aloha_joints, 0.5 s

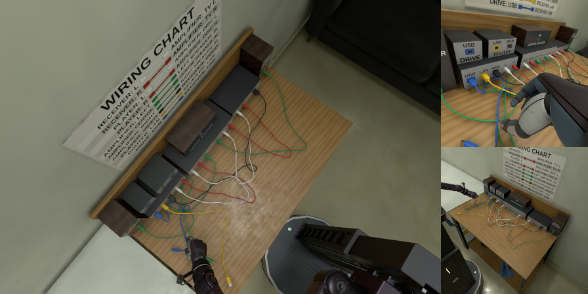R joints 106 9 112 104 57 18 -109, 283 -604 120, 23 -44 -87, -86 -50 2, 13, tips 12 21 104, 13 57 105, 6 36 62, -8 34 55, -18 33 50. Torso joints 560. Base. Camera 114 -567 1240, -19 -15 -97, -61 79 0
[1.842, 0.153, 1.953, 1.821, 0.990, 0.313, -1.900, 0.16, 0.012, 0.021, 0.104, 0.013, 0.057, 0.105, 0.006, 0.036, 0.062, -0.008, 0.034, 0.055, -0.018, 0.033, 0.050, 0.560, 0.000, 0.000, 0.000]

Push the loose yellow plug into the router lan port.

[2.242, 0.313, 2.232, 2.120, 0.337, -0.344, -1.772, 0.16, 0.012, 0.022, 0.105, 0.013, 0.057, 0.106, 0.006, 0.036, 0.062, -0.008, 0.034, 0.055, -0.018, 0.033, 0.050, 0.560, 0.000, 0.000, 0.000]
